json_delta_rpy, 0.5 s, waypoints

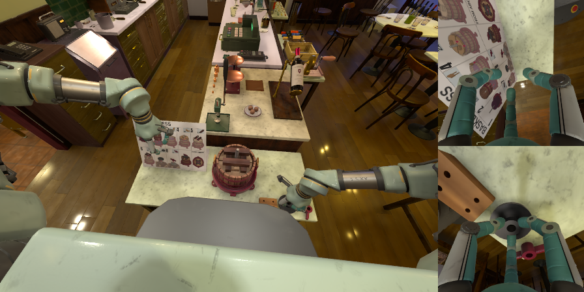R 328 -282 675, 0 0 -100, 31 -95 0, 25, tips 0 -19 145, 18 12 145, -17 11 145. L 447 289 873, 0 0 -100, -97 -26 0, 41, tips 0 32 146, 23 -14 147, -23 -13 146. Base. Head 5 54. Camera 98 7 1389, 58 6 -81, 9 -100 0

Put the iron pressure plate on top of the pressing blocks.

{"right": {"position": {"x": 0.0, "y": 0.0, "z": 70.0}, "rotation": {"roll": 0.0, "pitch": 0.0, "yaw": -0.5}, "grip": 0.07, "thumb": {"thumb_x": 0.0, "thumb_y": 28.4, "thumb_z": -17.9}, "index": {"index_x": -34.2, "index_y": -22.0, "index_z": -27.6}, "middle": {"middle_x": 34.1, "middle_y": -21.2, "middle_z": -26.7}}, "left": {"position": {"x": 0.2, "y": -2.0, "z": 0.0}, "grip": 0.39, "thumb": {"thumb_x": 0.0, "thumb_y": 4.0, "thumb_z": 0.0}, "index": {"index_x": 8.0, "index_y": -4.0, "index_z": 0.0}, "middle": {"middle_x": -8.0, "middle_y": -5.0, "middle_z": 0.0}}, "base": {"forward": -0.1, "left": 0.1, "turn_left": 0.0}}
